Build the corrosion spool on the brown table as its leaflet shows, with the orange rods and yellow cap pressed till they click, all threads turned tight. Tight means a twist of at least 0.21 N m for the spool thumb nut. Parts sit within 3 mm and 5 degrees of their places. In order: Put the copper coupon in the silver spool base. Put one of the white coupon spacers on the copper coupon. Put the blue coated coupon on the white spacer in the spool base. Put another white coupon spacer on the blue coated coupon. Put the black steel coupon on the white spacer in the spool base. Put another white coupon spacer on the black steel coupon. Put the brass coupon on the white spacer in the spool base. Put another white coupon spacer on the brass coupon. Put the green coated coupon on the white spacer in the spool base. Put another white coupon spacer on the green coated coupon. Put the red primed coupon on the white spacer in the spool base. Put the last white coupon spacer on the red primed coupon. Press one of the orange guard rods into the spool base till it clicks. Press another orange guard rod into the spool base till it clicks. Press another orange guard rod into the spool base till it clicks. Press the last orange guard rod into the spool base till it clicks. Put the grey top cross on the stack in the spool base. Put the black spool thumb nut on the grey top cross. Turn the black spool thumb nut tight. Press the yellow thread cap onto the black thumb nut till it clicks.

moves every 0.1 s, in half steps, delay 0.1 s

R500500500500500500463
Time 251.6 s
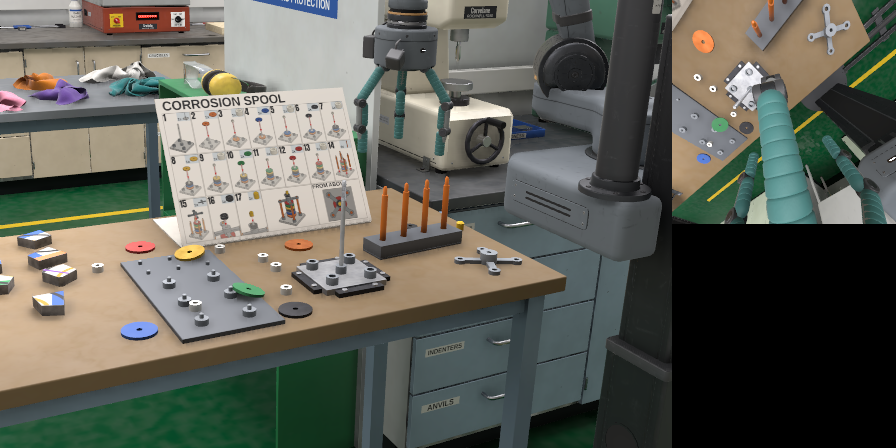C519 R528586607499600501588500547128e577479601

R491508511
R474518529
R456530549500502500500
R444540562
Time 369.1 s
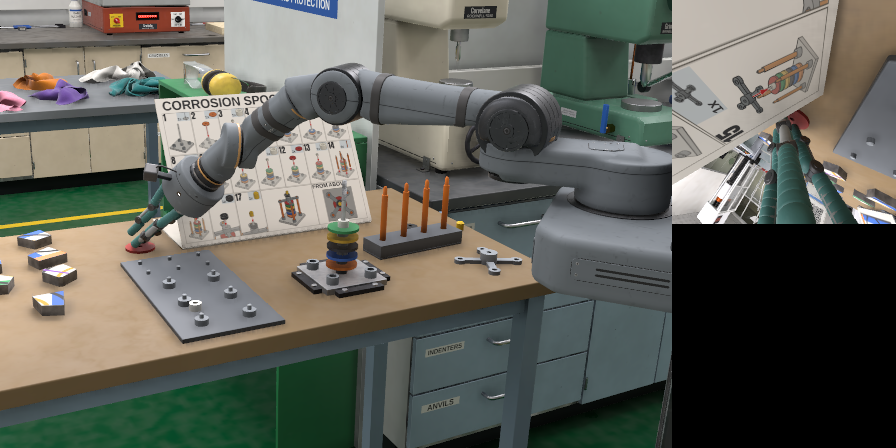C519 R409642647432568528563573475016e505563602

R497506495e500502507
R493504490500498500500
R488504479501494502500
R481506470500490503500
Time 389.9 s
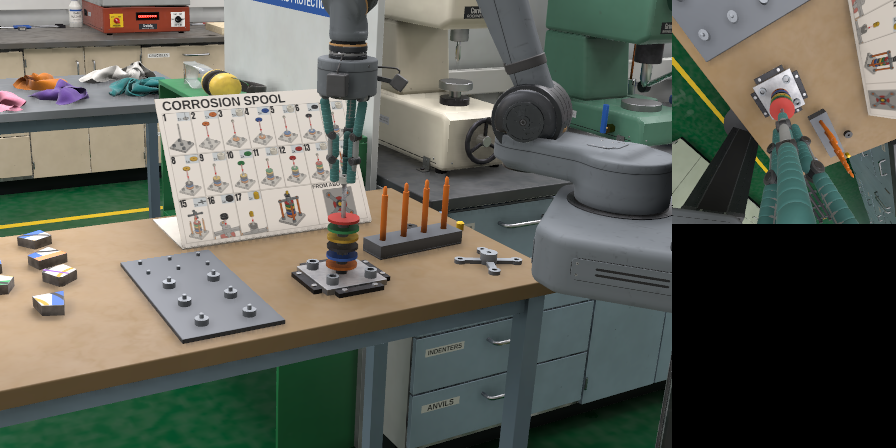C519 R506600617500600500430500571018e553499595

R500556500
R500560500
R500548500
R501532502
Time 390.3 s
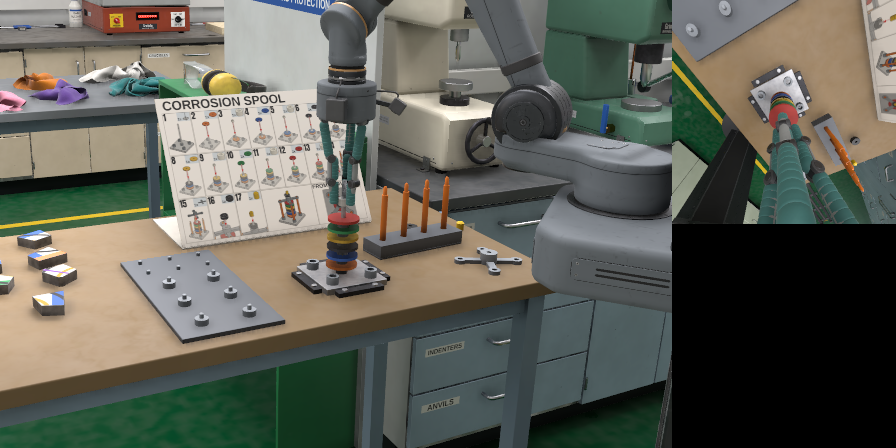C519 R506611616500600500430500571018e547501597

R501514502
hold
R500500500
hold
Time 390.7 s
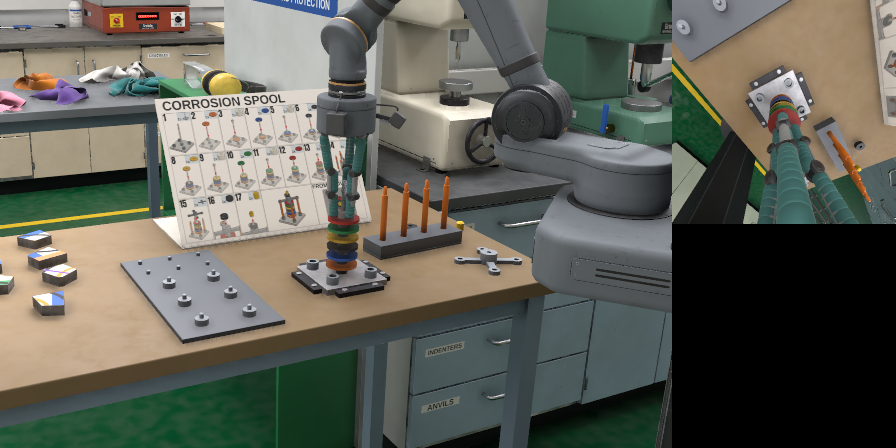C519 R506616616500600500430500571017e545502598

R500500500500500500512
hold
R500498500
hold
R501494502500502500500
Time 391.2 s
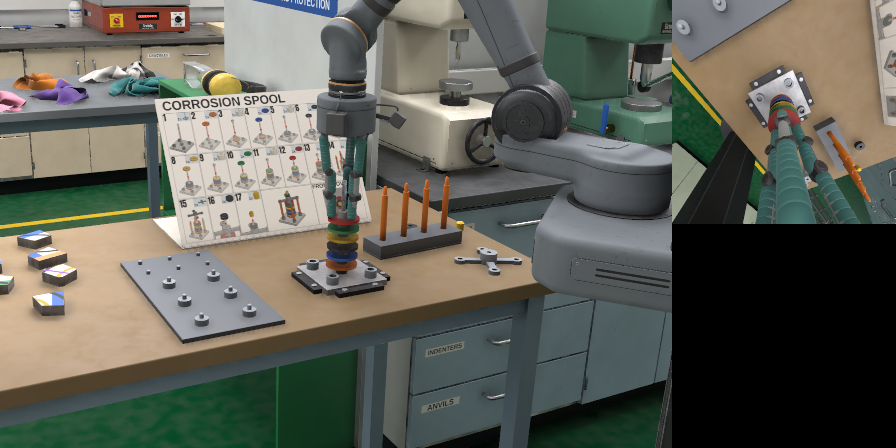C519 R506615617500600500430500571030e546502598

R508480511500506500500
R517466527500512500500
R531462554500518500500
R542464576500522500500
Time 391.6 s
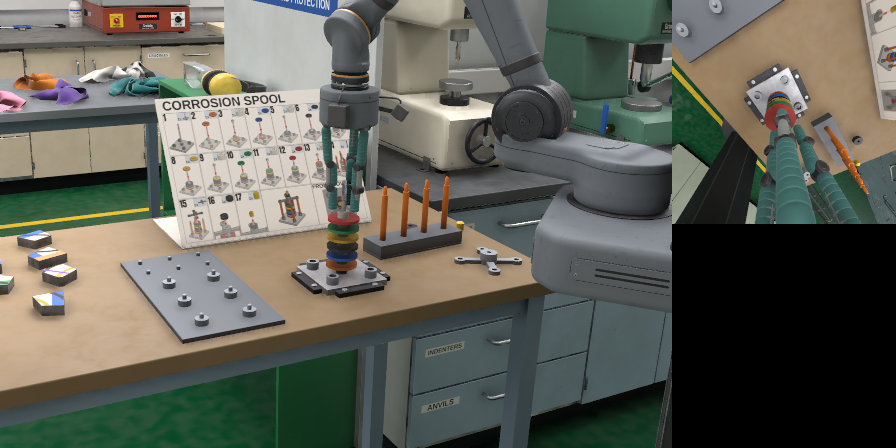C519 R508611619500600500433500575030e549501599

R550472587499524498500
R552480590500524500500
R550500587500524500500
R546516578502522499500
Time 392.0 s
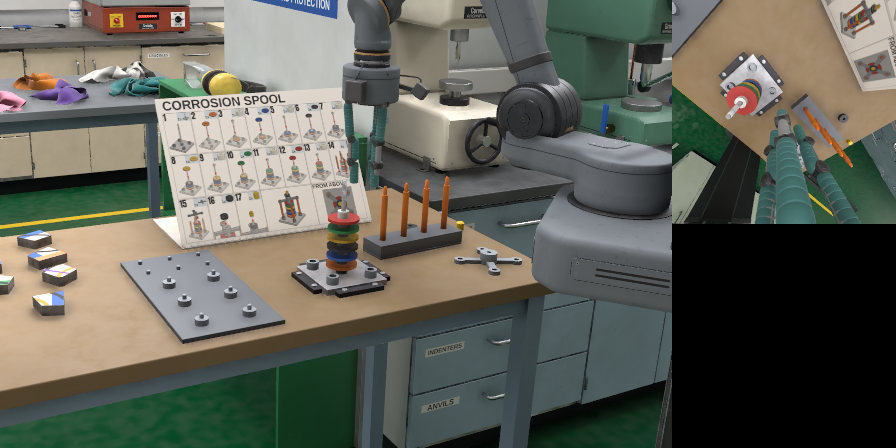C519 R518605637499600500447500585030e557500606

R535524559502516499500
R521520536502510499500
R509510516
hold
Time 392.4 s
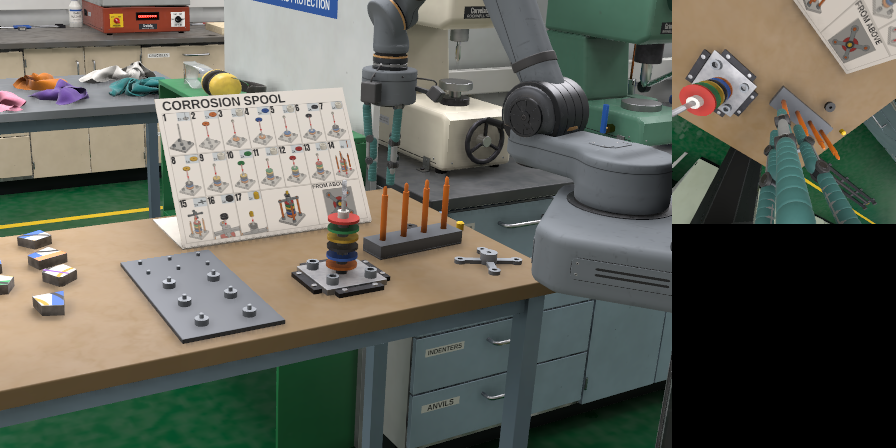C519 R526609650500600499458501591030e559502615

R500500500
R500500500500502500500
R500504500
R502520499500500500500
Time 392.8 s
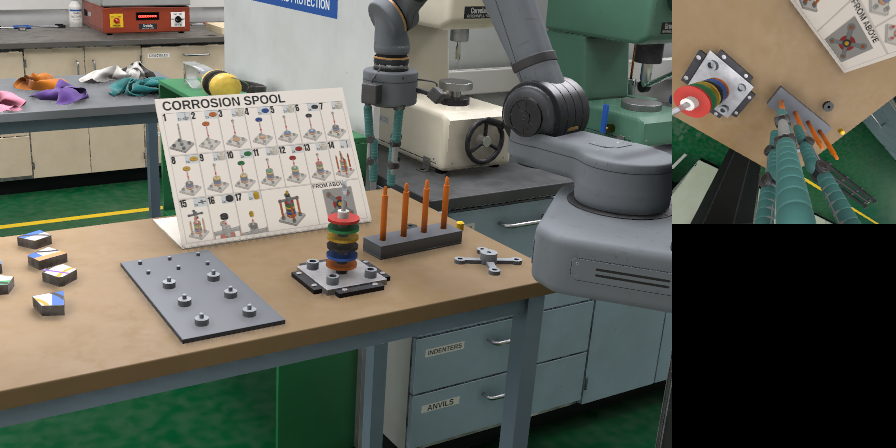C519 R526609650500600500459500591030e559502615

R502540499
R502550499
R500550500
R500546500
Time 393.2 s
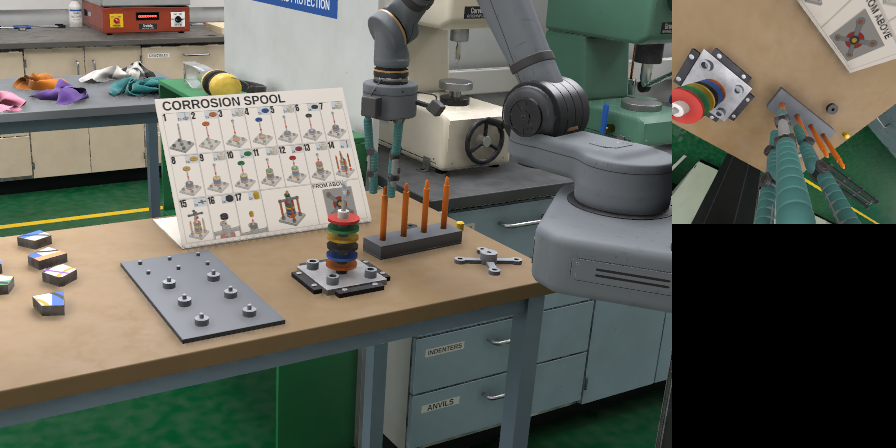C519 R526618650500600500459500591030e556506619

R500540500
R500524500
hold
hold
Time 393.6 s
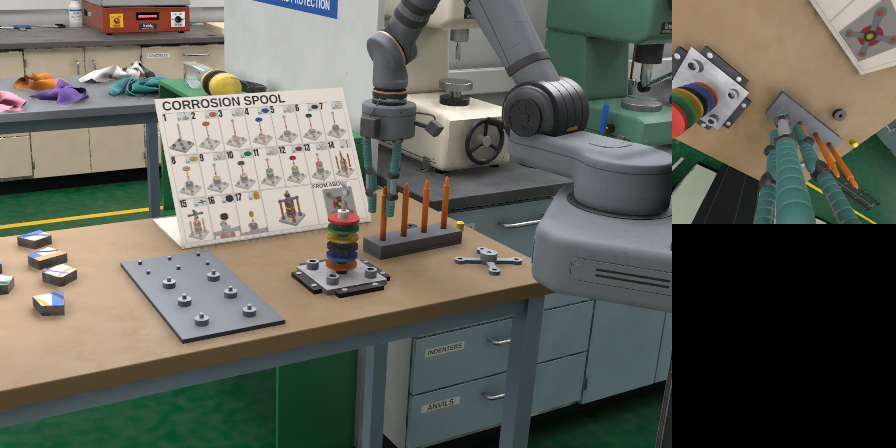C519 R526625650500600500459500591030e554508621

hold
R500500500500500500477
hold
hold
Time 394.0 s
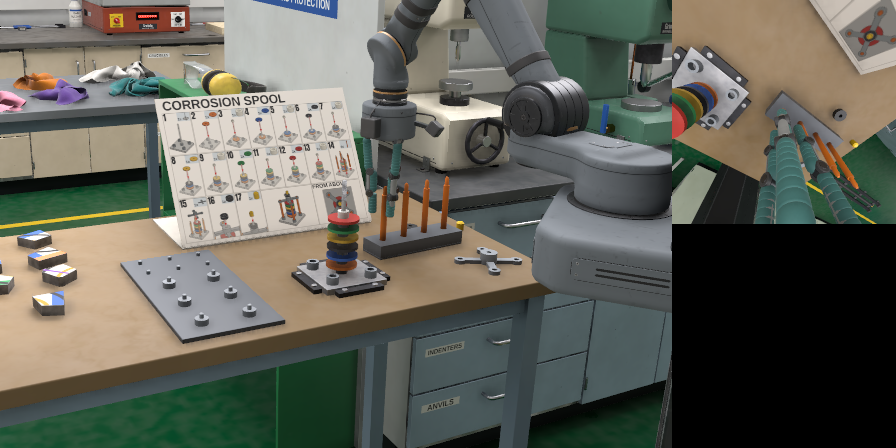C519 R526625650500600500459500591026e554508621

hold
hold
hold
hold
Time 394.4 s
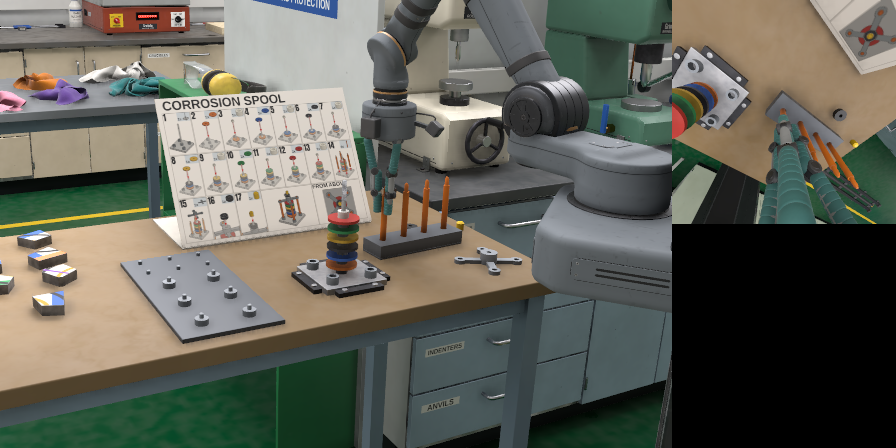C519 R526625650500600500459500591010e554508621

R500500500500500500495
R500496500
R500474500500506500500
R501452494500512500500
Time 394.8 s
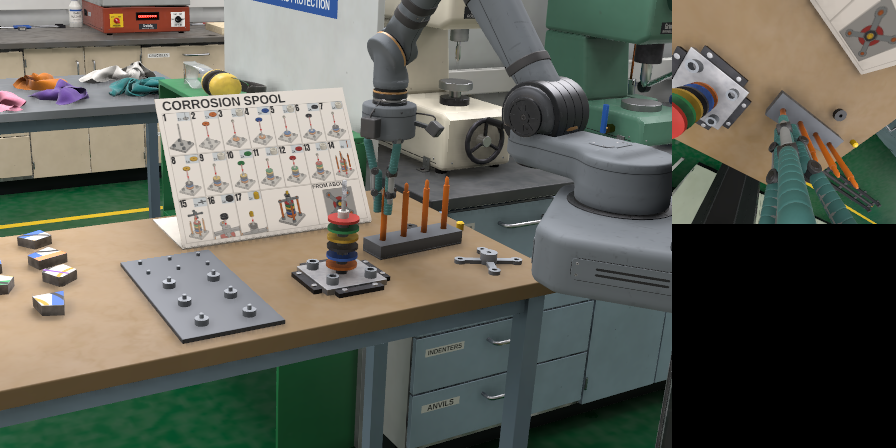C519 R526624650500600500459500591010e554508621

R502444464500520500500
R500450431500524500500
R498460411499524498500
R497470404498524497500
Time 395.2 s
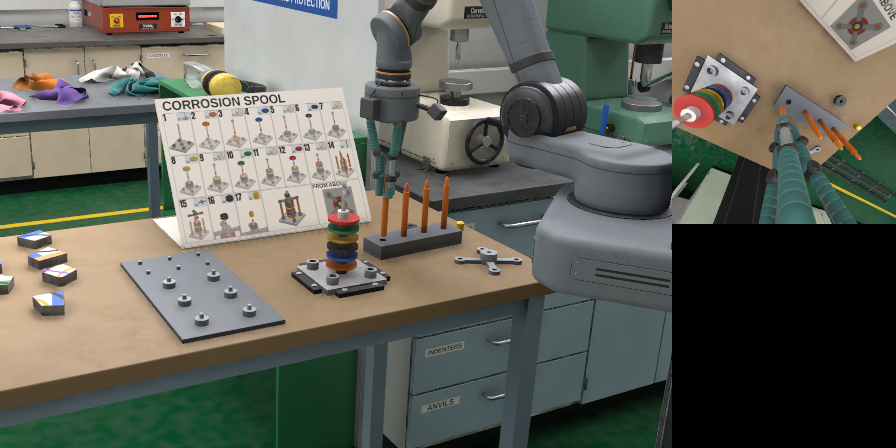C519 R526614643499600501471499596010e559501611

R493476401499524498500e507480424
R486482402499526498500e501484426
R470494406499528498500
R451506414499530498500
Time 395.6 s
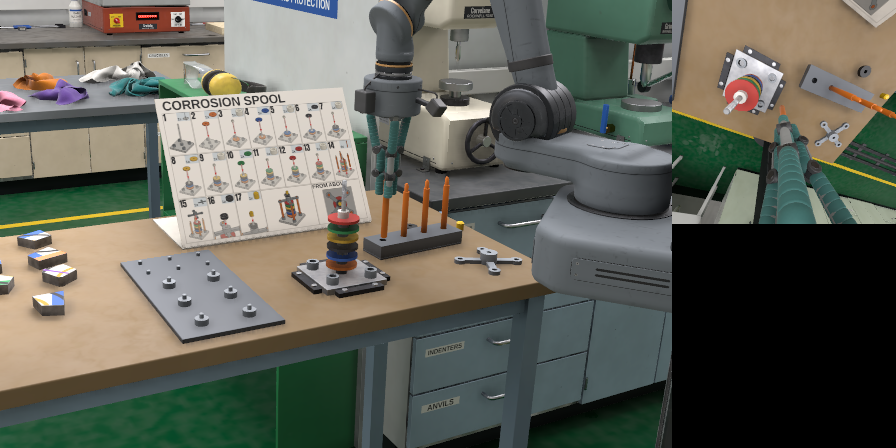C519 R524608620500600501492499600010e560496592

R432522433497530500500
R424532449497528500500
R431534466498522501500
R443528479501516502500
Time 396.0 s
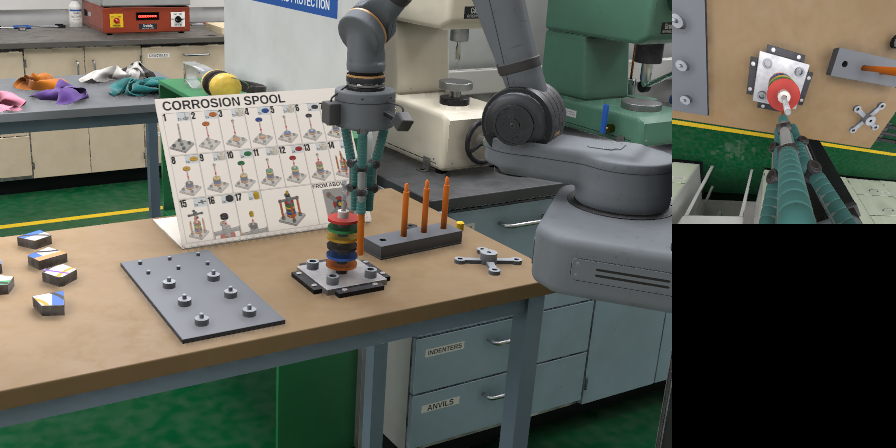C519 R511612607501600500512500599010e549498588

R463518490500510503500
R479510495500506503500
R490504500
hold
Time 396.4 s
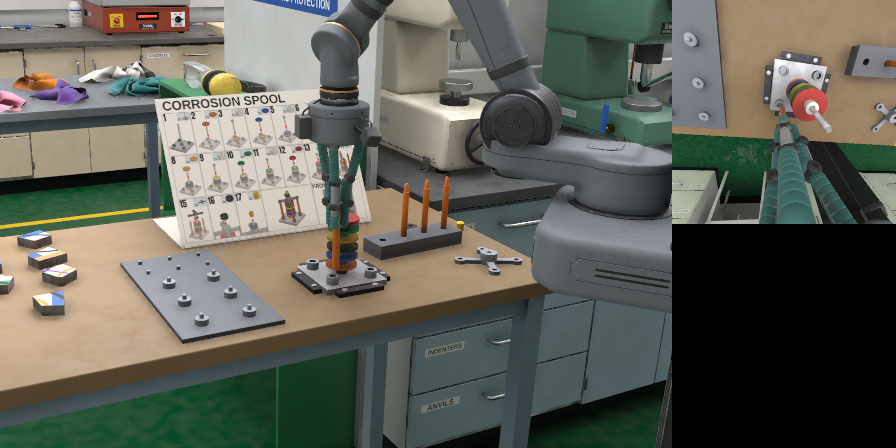C519 R503617604500600500520500598010e541501587

hold
hold
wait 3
R499502498
R500504497
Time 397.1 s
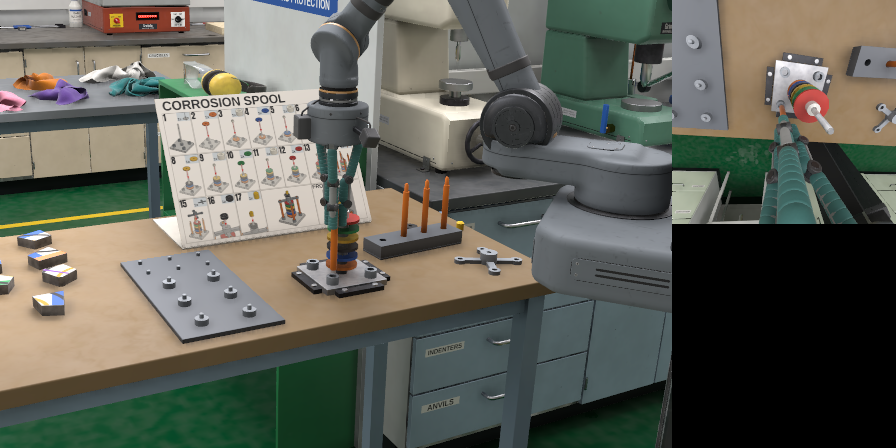C519 R502617604500600500520500598010e541501587

R500506497
R499508498
R498508501
R498506501
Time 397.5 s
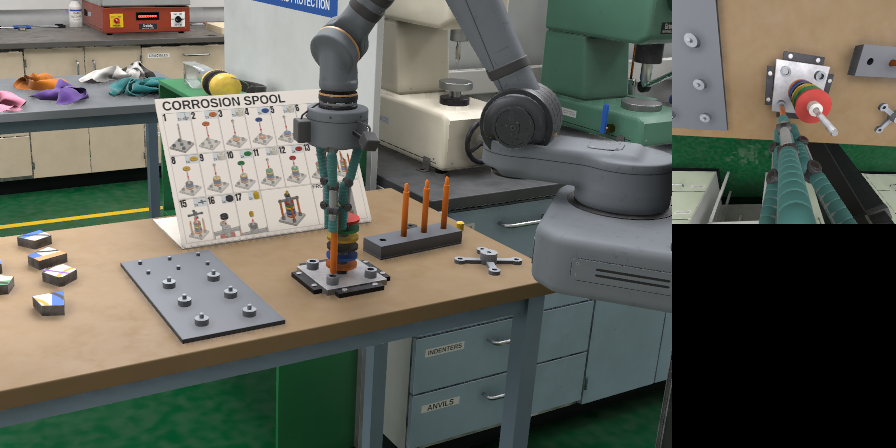C519 R502618603500600500520500598010e540502587

R500506500
R502506499
R500510500
R500512500
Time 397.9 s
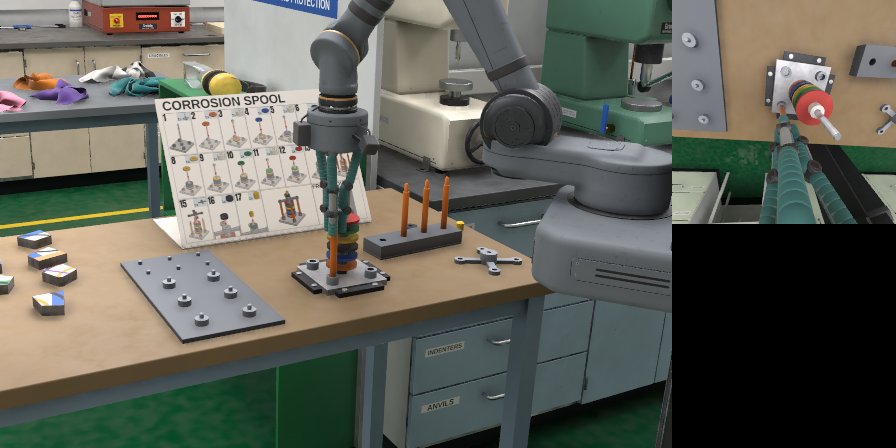C519 R502620604500600500520500598010e538503588

R500516500
R500520500
R500520500
R500520500
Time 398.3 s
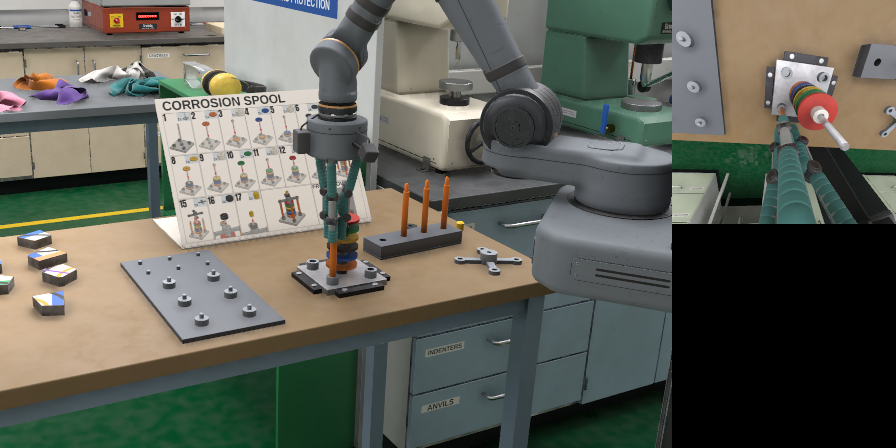C519 R502623603500600500520500598010e536504589

R500520500500500500500
hold
R500522500
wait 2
R498510501
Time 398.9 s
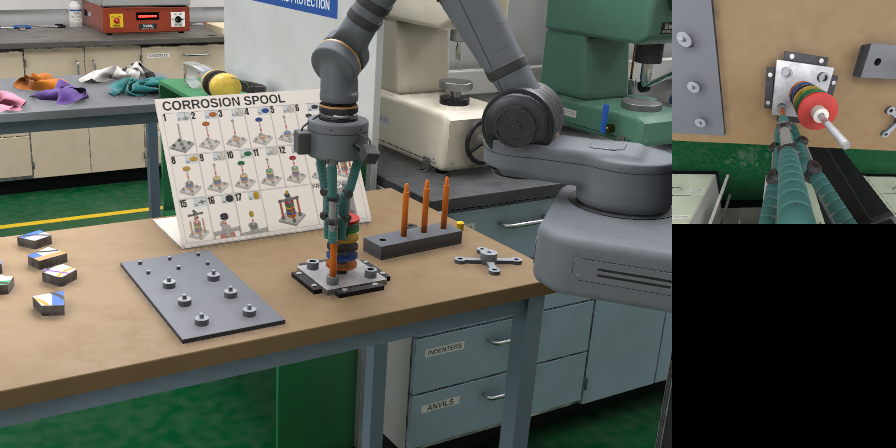C519 R502623603499600500521500598010e536504589

R500500500
R501498502
R501496502
hold
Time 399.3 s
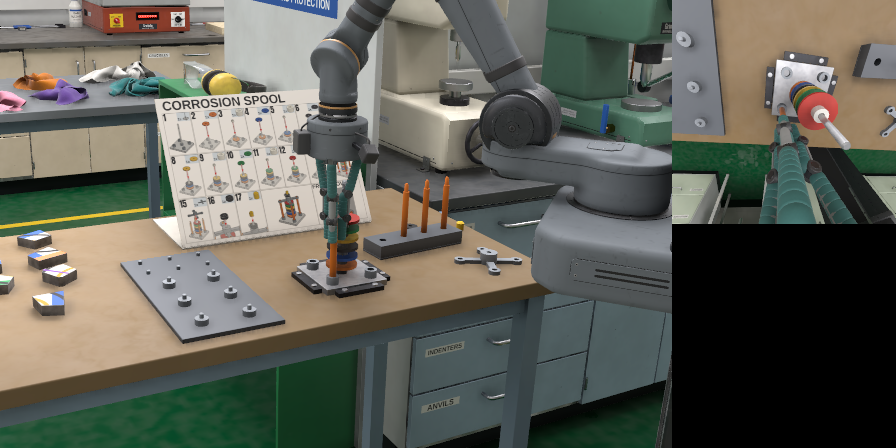C519 R502623603500600500520500598010e537504588

hold
R500494500500500500520
hold
R500492500
R500492500
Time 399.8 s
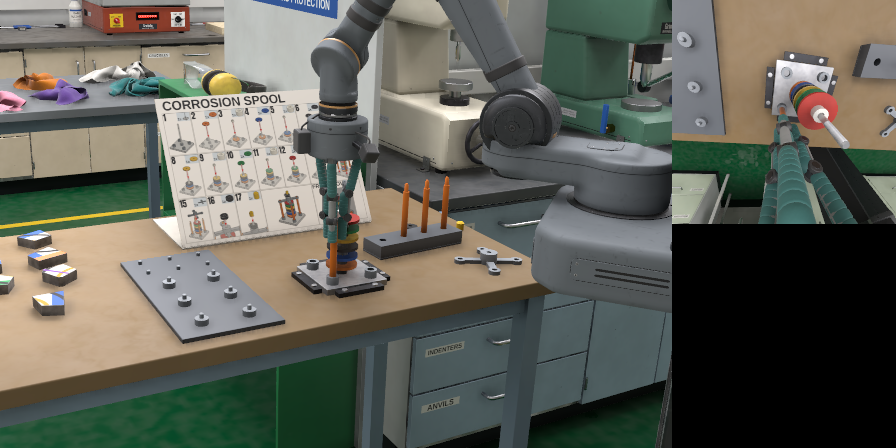C519 R502622604499600500521500598018e538503588

R500476500
R501452502
R503424505499502498500
R509410513
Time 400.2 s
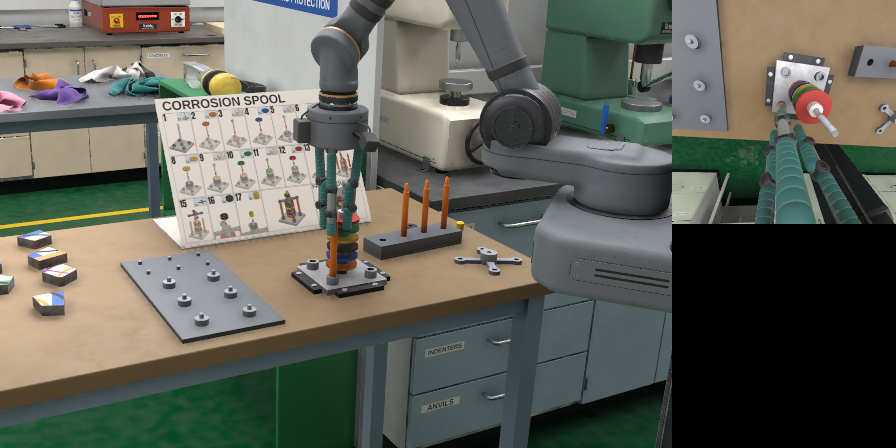C519 R502614604499600500521500598030e544500586

R523414535500502500500
R536428558500504500500
R546450575
R553472585
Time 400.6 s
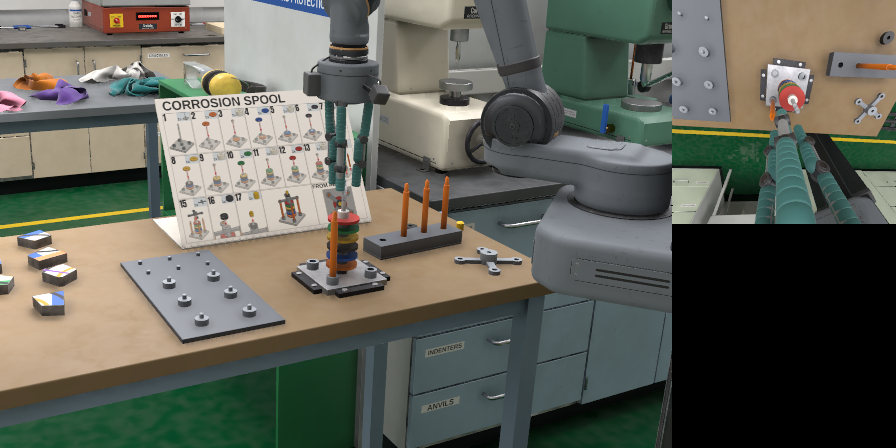C519 R507598610499600501522500597030e553497586

R556492588499502498500
R557508590499504498500
R554524586
R553536585502504499500
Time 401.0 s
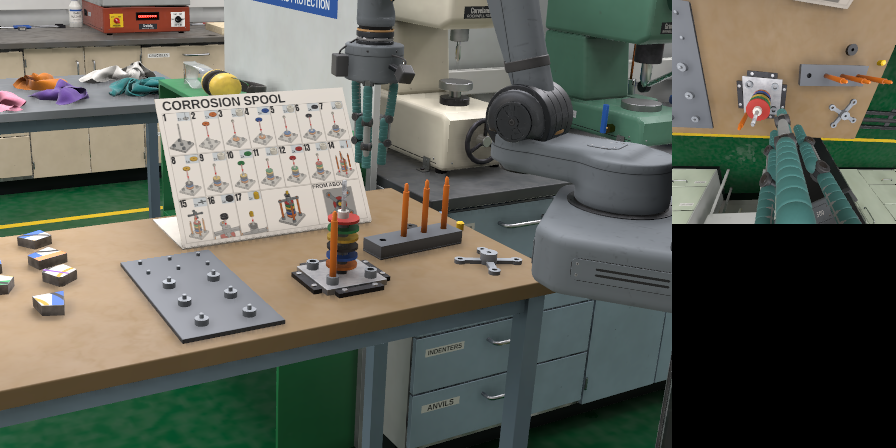C519 R518595629499600499524501597030e560497595

R554542582
R551544579
R547540572501502502500
R540532563
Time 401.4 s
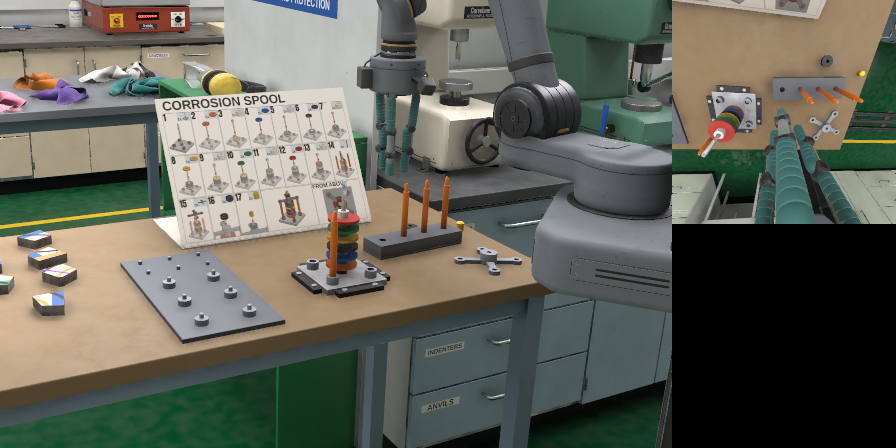C519 R531605648500600499526501597030e562500611

R529522543502502499500
R516514526
R505506511
hold
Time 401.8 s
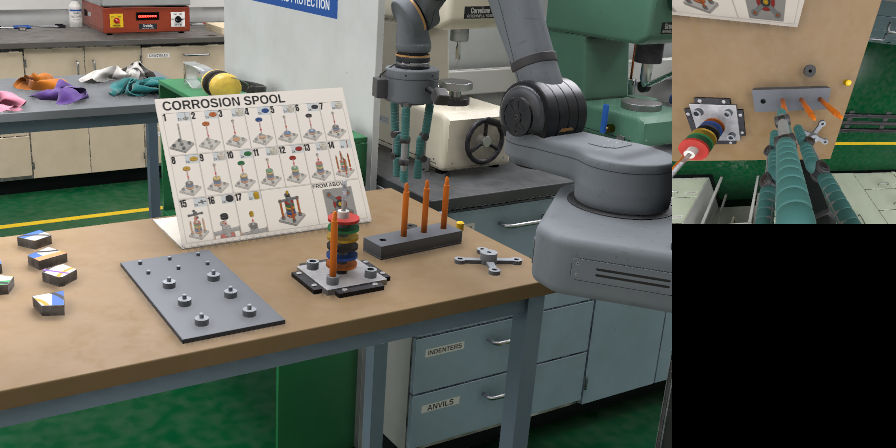C519 R537609656500600499527500596030e563502617

hold
hold
R500520500
R503540500
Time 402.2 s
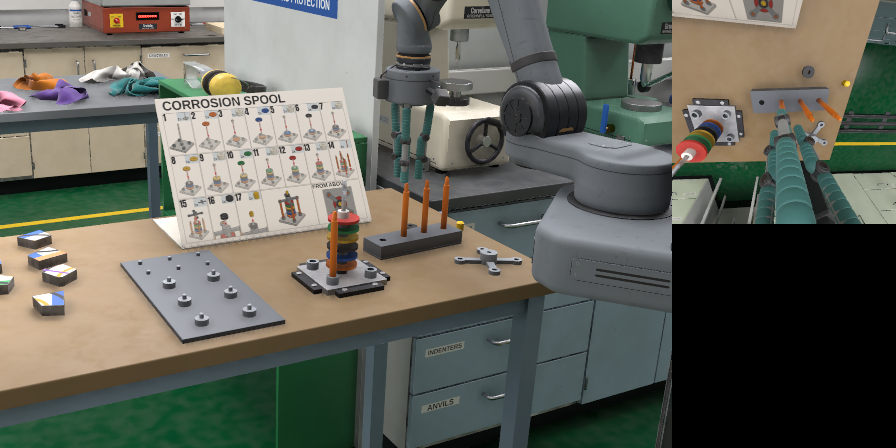C519 R537609657500600500527500596030e563502617

R504550502
R501550502
R500546500
R502540499
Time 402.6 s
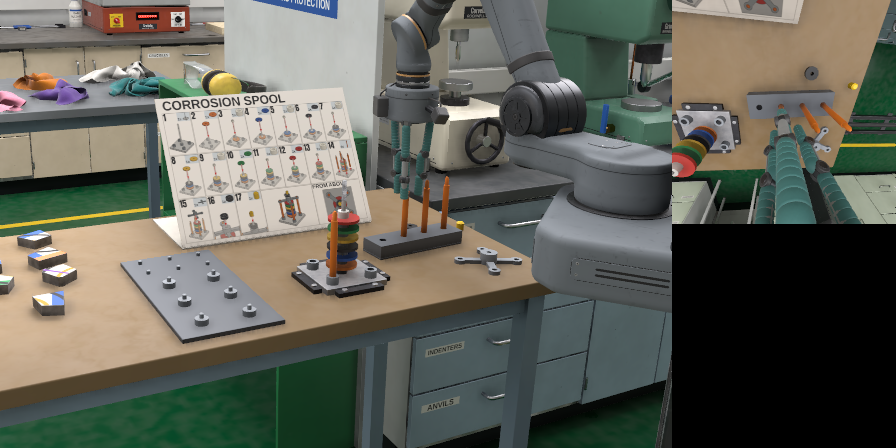C519 R537619657500600500527500596030e560505621

R500524500
R500508500
hold
hold
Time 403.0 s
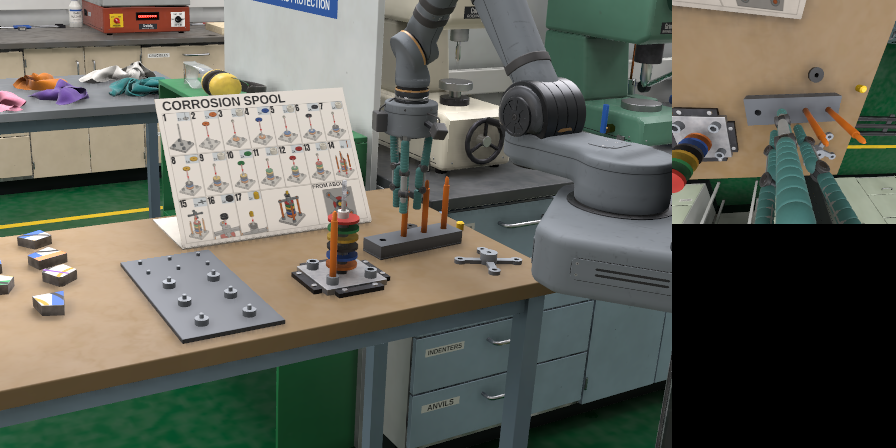C519 R537625657500600500527500596030e558507624

R500500500500500500476
hold
hold
hold
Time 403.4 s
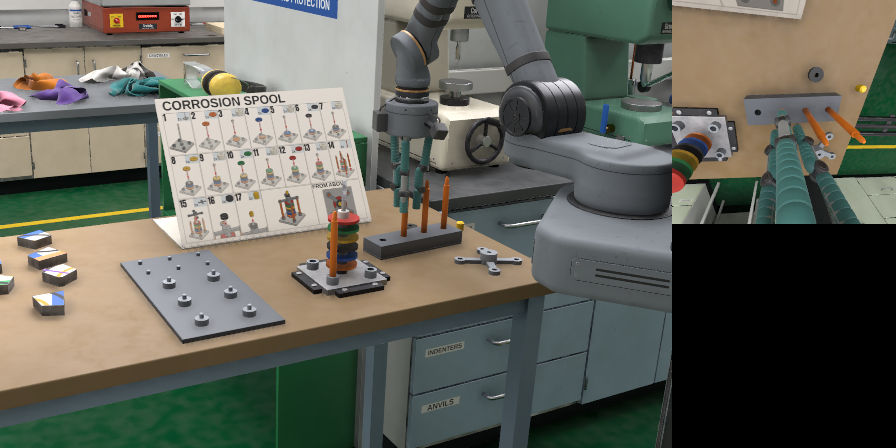C519 R537625657500600500527500596024e559507624

hold
hold
hold
hold
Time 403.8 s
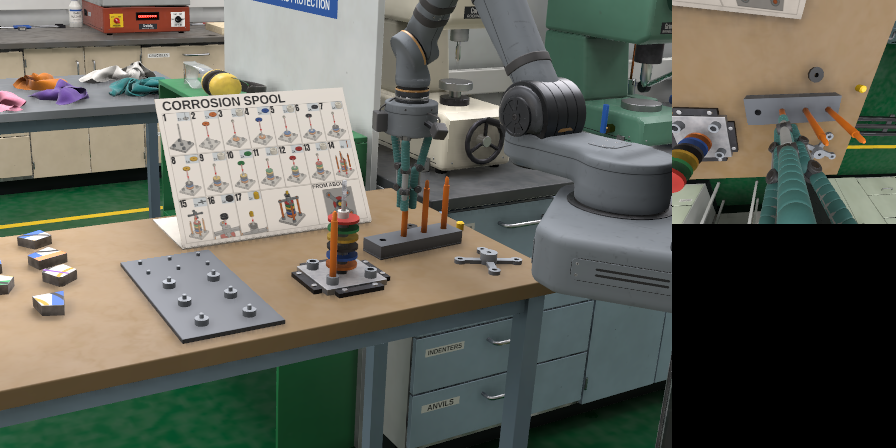C519 R537625657500600500527500596011e558507624

R500492500500506500500
R500478500500514500500
R497464500500524500500
R495458496500532500500
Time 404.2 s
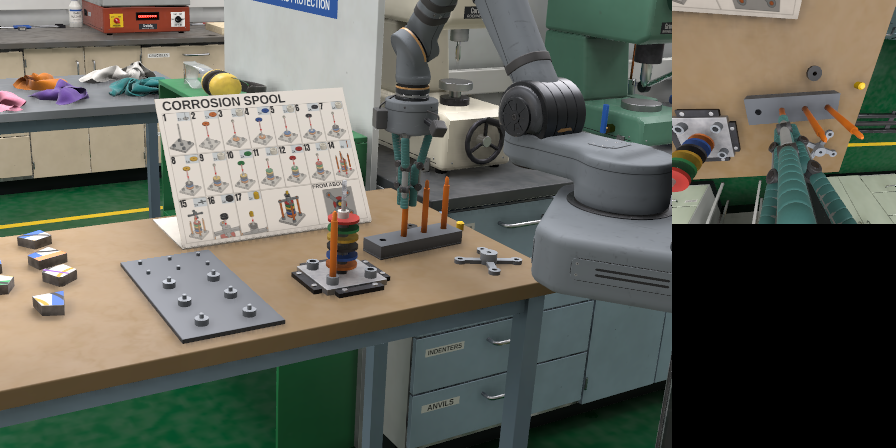C519 R537623657500600500532500595010e559506623

R483466493500536500500
R466484483500538500500
R452496478499538498500
R447502474500536500500
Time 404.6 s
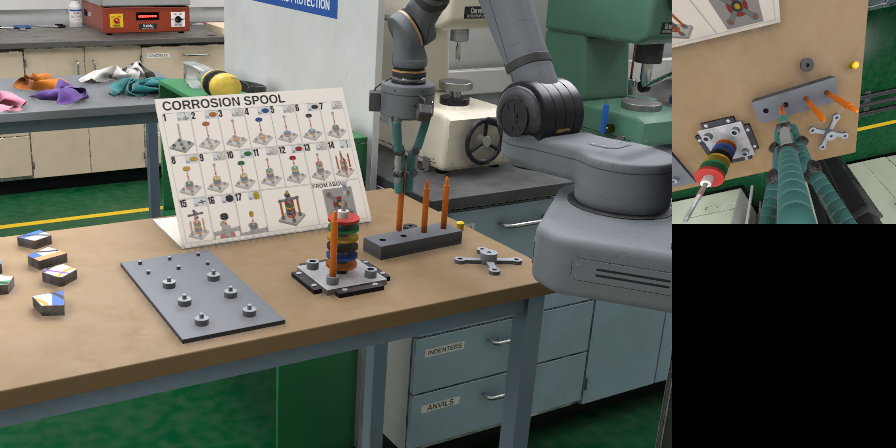C519 R532616654500600500558500582010e557505617

R447502474500536500500
R450502474500538500500
R450502474500538500500
R448502476501536502500
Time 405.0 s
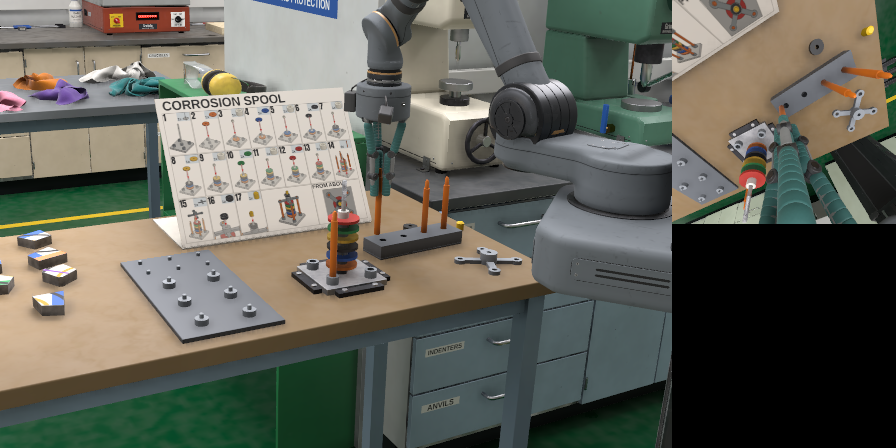C519 R522616650500600500576500565010e551506614

R448502476501536502500
R450500474500538500500
R450500474500538500500
R452502470500538500500
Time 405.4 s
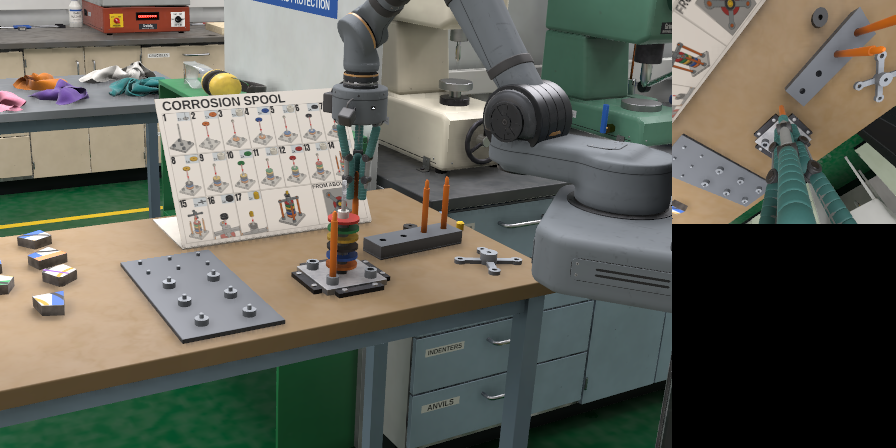C519 R511616644500600500591500541010e544508611

R457502467500538500500
R462500464501536502500
R467500460501536502500
R470500455500538500500
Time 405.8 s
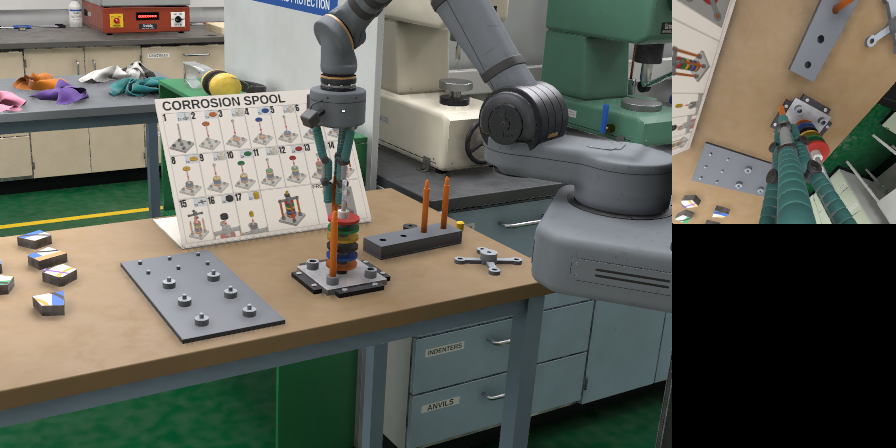C519 R502617638500600500599500515010e538509606

R475500451499538498500
R478500449500536500500
R482500451500534500500
R485500459500530500500
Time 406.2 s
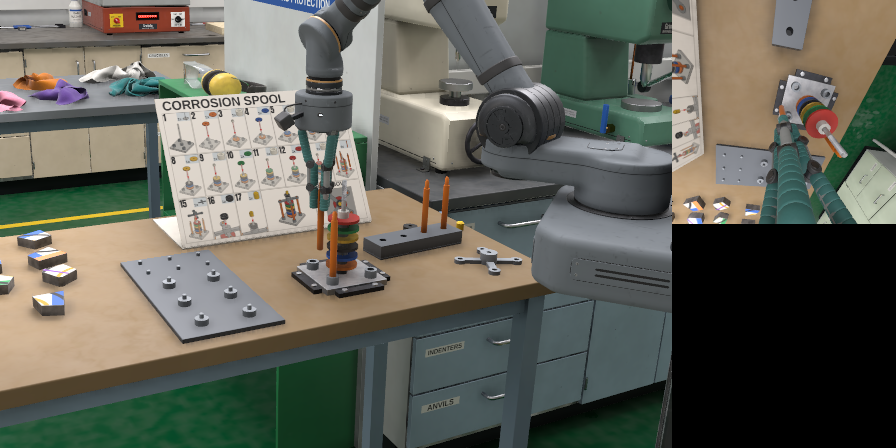C519 R496617628500600500599500487010e534509599

R489500471499520498500
R493500483499512498500
R497500492500506500500
hold
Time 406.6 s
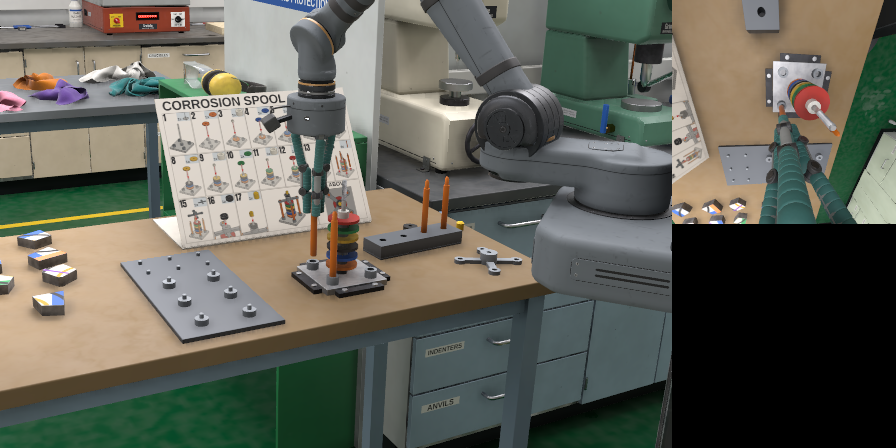C519 R493617621500600500595500470010e532508594

hold
hold
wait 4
R500502500500500497500
R500504500
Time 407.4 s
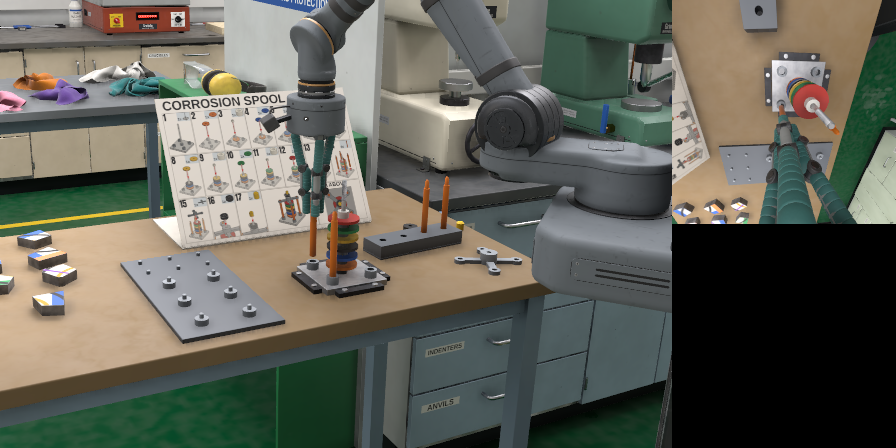C519 R493617620500600500595500470010e533508594

R499506498
R499508498499500498500
R500508500
R498506501
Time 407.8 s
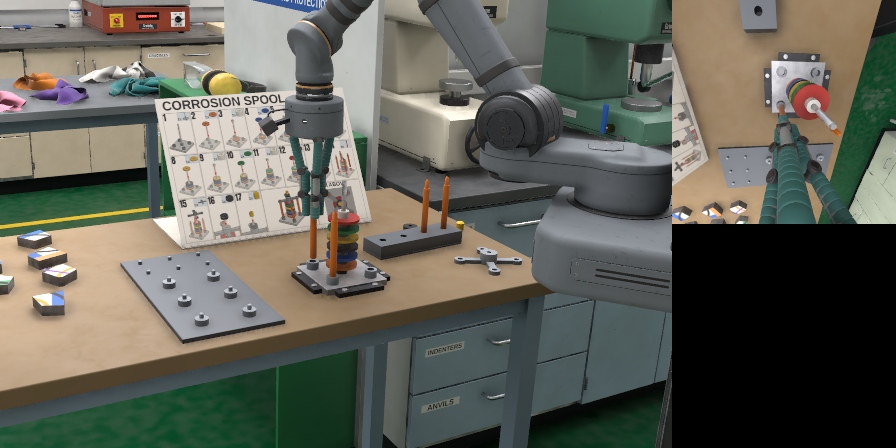C519 R493618620502600500595498470010e531510595

R500506500
R500506500
R500510500
R500514500
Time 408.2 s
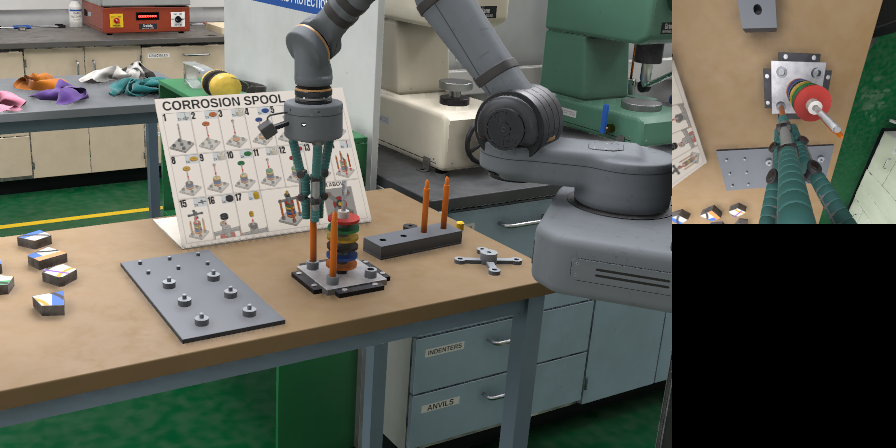C519 R493620620502600500595498470010e530510595

R500518500
R502518499
R500518500
R500522500
